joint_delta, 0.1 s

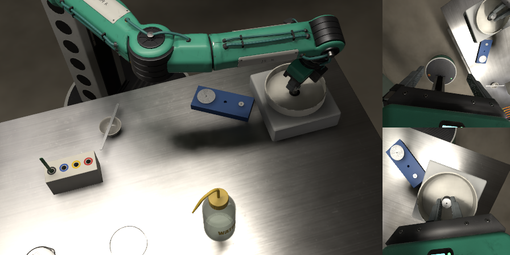R joints 87 24 -89 58 100 -97 54, 716 -192 102, -24 9 -97, 34 94 0, 23. L joints 107 17 -81 98 -72 101 -96, 500 -9 317, 0 0 -100, 0 -100 0, 110. Torso joints 624. Camera 863 -990 1097, -28 48 -83, 91 42 -6

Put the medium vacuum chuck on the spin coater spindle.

R491541510550519572796477 L500500500498500500499500
